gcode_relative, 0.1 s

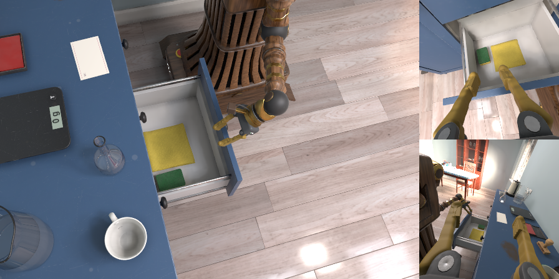R 448 -89 1027, -14 99 -7, 99 14 -1, 100. L 227 484 594, 69 1 -72, 0 -100 -1, 39. Camera 465 864 1703, -17 -31 -93, -96 27 8

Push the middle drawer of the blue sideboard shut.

T2 G91 G1 X-8.5 Y-1.1 Z0.2 A0.0 B-0.2 C-0.2 S28.0
